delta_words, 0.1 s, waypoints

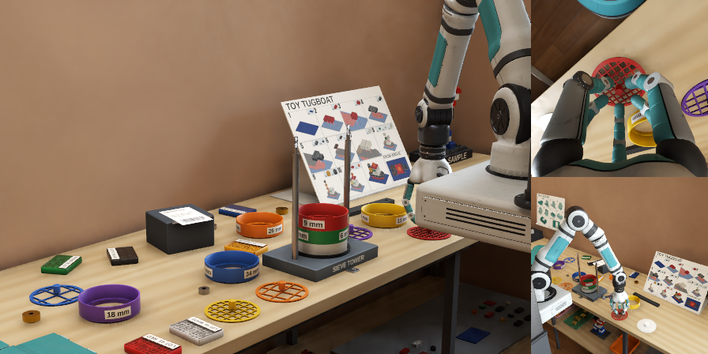R 388 609 1989, 0 100 0, -73 0 68, 38, tips 0 -27 147, 26 -8 147, 16 22 147, -15 21 147, -25 -8 147. Base. Camera 646, 0 25 97, 100 0 0

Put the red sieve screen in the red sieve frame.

R right 1 down 8 cw 1 close 6t500503500i497501500m498497500r503497500l503501500 B500500500
